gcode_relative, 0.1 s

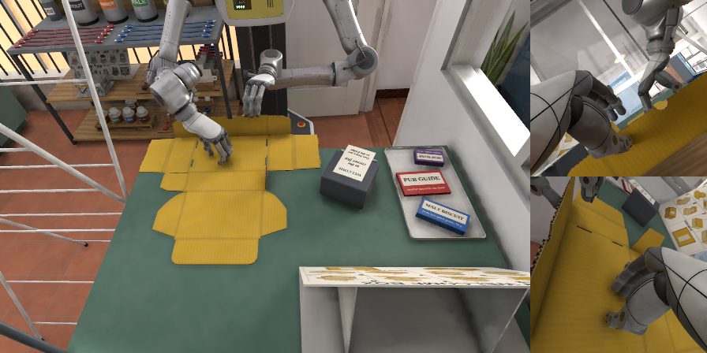R 705 -107 19, 3 -1 -100, 43 90 0, 32, tips 15 27 134, 25 74 135, 6 75 135, -11 75 131. L 600 -2 83, 75 -16 -64, -63 13 -76, 33, tips 14 -25 134, 25 -75 135, 7 -75 135, -11 -75 131. Base. Camera 1401 107 690, -66 -7 -75, -3 100 -7

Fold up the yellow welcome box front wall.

T1 G91 G1 X0.0 Y0.0 Z0.0 A0.0 B0.0 C0.0 S38.5
T2 G91 G1 X-0.1 Y-0.1 Z-0.3 A0.0 B0.0 C0.0 S30.0
T2 M100 (thumb) 0.3 -1.3 0.3
